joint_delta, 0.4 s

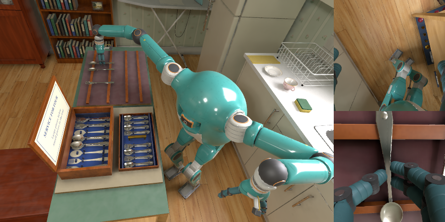R joints 113 120 -117 48 126 -82 -117, 253 -789 32, 3 6 -100, 46 89 7, 2, tips 0 -11 145, 12 8 146, -12 8 146. L joints 121 126 -68 120 -62 108 -28, 319 440 186, -1 0 -100, 57 -82 -1, 126, tips 0 75 145, 12 -74 147, -12 -74 147. Torso joints 366. Base. Camera 747 426 914, -48 -48 -73, -77 63 10

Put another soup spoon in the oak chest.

R490518639500409411534498t500516492i500488495m500488495 L500500500500500500499500 B500500500
